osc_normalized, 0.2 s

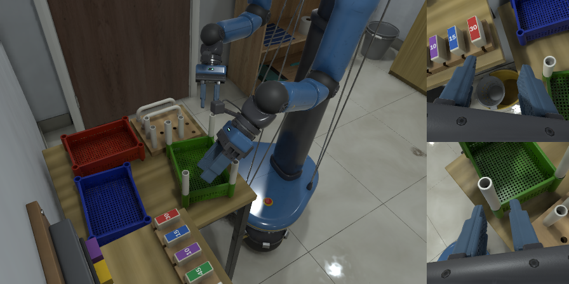R 395 66 907, 33 66 -68, 89 -45 0, 31. L 551 358 982, 73 10 -67, -28 -86 -44, 53. Base. Camera 790 786 1582, -35 -60 -72, -89 45 6

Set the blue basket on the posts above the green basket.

[0.001, -0.249, 0.023, 0.021, -0.003, -0.102, 0.35, 0.129, -0.147, -0.072, 0.291, 0.042, -0.331, 0.35, 0.000, 0.000, 0.000]
